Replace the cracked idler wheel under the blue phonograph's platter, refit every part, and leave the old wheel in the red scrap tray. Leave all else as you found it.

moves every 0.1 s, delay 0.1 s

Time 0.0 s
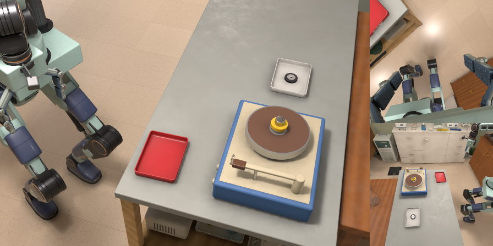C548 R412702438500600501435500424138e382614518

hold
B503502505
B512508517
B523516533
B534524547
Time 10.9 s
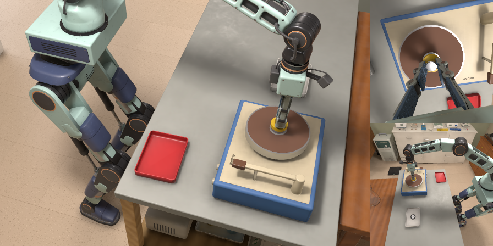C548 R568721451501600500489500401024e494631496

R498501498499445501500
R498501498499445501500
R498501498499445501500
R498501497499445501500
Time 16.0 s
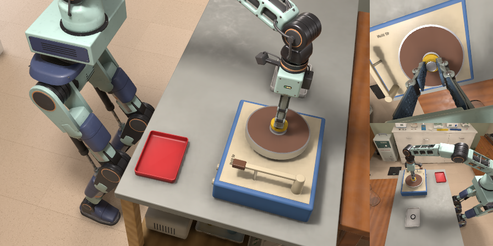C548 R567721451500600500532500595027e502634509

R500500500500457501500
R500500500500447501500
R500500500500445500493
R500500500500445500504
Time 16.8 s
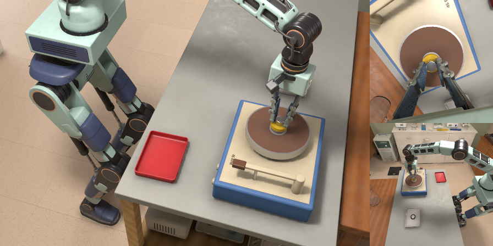C548 R567720451500600500414500550025e499632504

R499500500500444501500
R499500500500445501500
R499500500500445501500
R499500500500446501500
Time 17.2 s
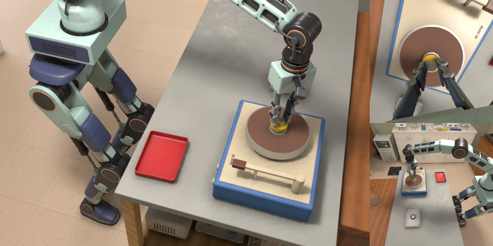C548 R568720451500600500409500460025e497632501

R498500500500445501500
R498500500500445501500
R498500500500444501500
R498500499500445501500
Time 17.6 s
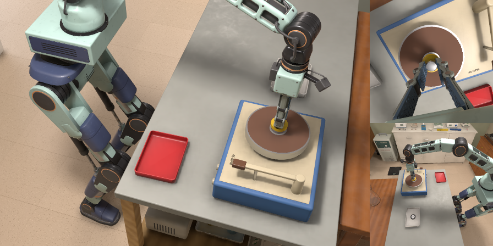C548 R568720451500600500459500409025e495631498

R498500499500445501500
R498500499500446501500
R498500499499445501500
R498500499499444501500
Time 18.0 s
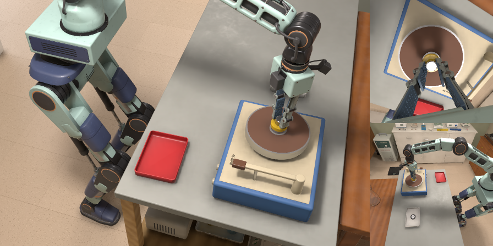C548 R568720451500600500549500413025e493632494

R498501499500444501500
R498501499500445501500
R498501499500445501500
R498501499500446501500
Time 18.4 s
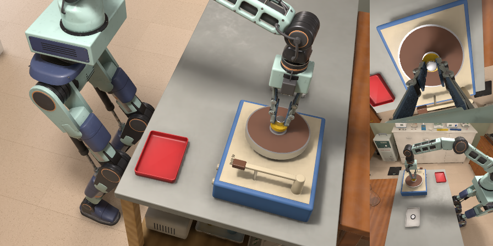C548 R568720451500600500598500479025e491632492

R498501499500445501500
R498501499500444501500
R498501499500449501500
R498501499500469501500
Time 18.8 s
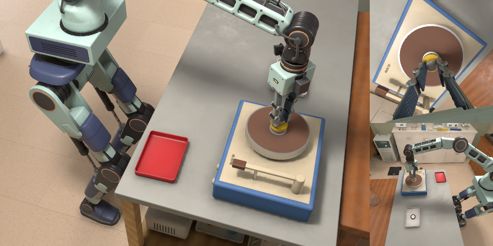C548 R568720451501600500581499558025e489633488

R498501499500489501500
hold
hold
R498501499500502501512
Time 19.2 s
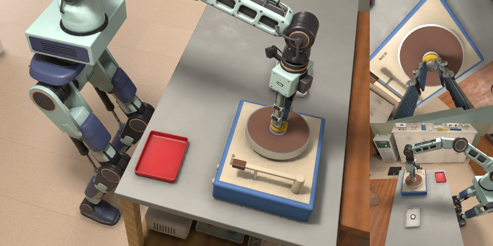C548 R568720451501600500569499572025e489633487

R498501499500507501500
R499501499500525500500
R501500500500542500500
R500499500500551500500
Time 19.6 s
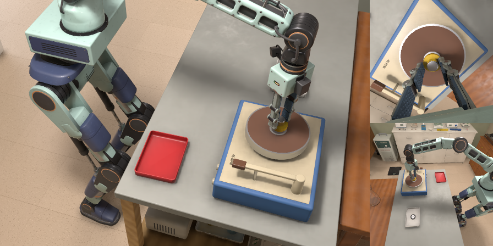C548 R567720451500600500585500552037e489633488

R500500500500554500500
R500500500500555499500
R500500500500555500500
R500499501500555500500
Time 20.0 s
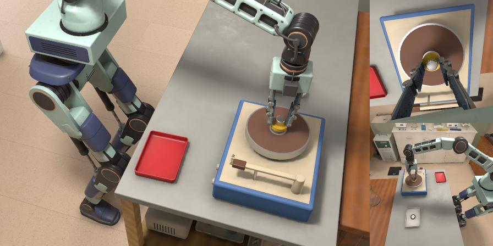C548 R567720451500600500596500474037e491632491

R501500500500555500500
R501500500500555500500
R500500500500556500500
R500500501500555499500
